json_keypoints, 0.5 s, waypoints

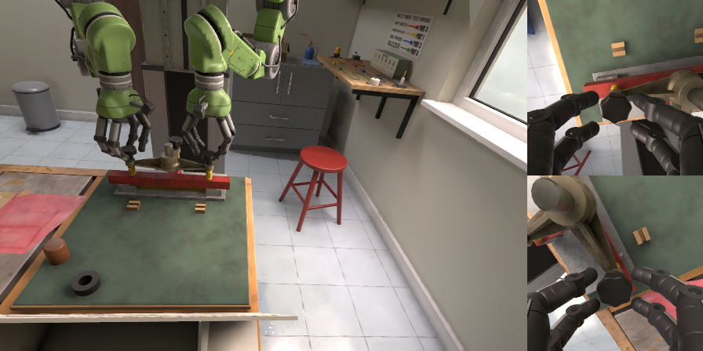R 273 -89 140, -1 -1 -100, 90 -44 0, 34, tips 18 -25 146, 18 25 146, -18 25 146, -18 -25 146. L 275 104 158, 0 1 -100, -19 -98 -1, 33, tips 18 25 147, 18 -25 147, -18 -25 147, -18 25 147. Base. Camera 872 153 487, -82 13 -55, 7 99 12
{"right": {"points": [274.1, -87.2, 260.3, 249.0, -76.6, 140.3, 297.4, -100.5, 140.3], "thumb": [18.3, -24.9, 146.3], "index": [18.4, 25.1, 146.3], "middle": [-18.4, 24.9, 146.4], "ring": [-18.4, -24.7, 146.4]}, "left": {"points": [275.3, 102.6, 278.4, 269.8, 77.4, 158.2, 279.8, 129.9, 158.6], "thumb": [18.5, 24.8, 146.6], "index": [18.4, -24.5, 146.6], "middle": [-18.4, -24.6, 146.6], "ring": [-18.4, 24.7, 146.6]}, "base": [0.0, 0.0, 0.000]}

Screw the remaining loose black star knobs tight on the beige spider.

{"right": {"points": [273.3, -85.9, 260.1, 249.9, -100.5, 140.2, 297.6, -74.5, 140.0], "thumb": [18.8, -25.0, 145.8], "index": [18.4, 25.1, 146.2], "middle": [-18.4, 25.0, 146.3], "ring": [-18.4, -25.1, 146.4]}, "left": {"points": [274.5, 104.0, 267.4, 291.5, 83.1, 147.4, 257.0, 124.5, 147.4], "thumb": [18.5, 25.1, 147.0], "index": [18.4, -24.9, 146.7], "middle": [-18.4, -24.9, 146.7], "ring": [-18.4, 25.0, 146.7]}, "base": [0.1, -0.1, 0.000]}
